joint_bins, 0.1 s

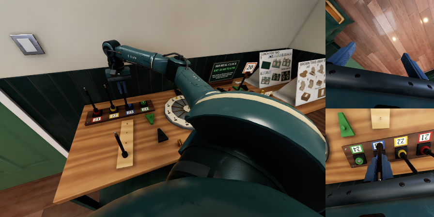R joints 90 44 -79 63 -94 100 -131, 573 -356 184, 0 2 -100, 51 86 1, 11. L joints -30 79 55 122 95 -116 32, 291 438 221, 0 0 -100, -12 99 0, 110. Torso joints 364. Base. Head -53 40. Camera 81 -68 501, 46 -61 -64, -80 -60 0

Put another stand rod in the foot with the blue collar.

130 116 126 99 125 127 110 1 128 128 128 128 128 128 128 255 128 128 128 128 128 128
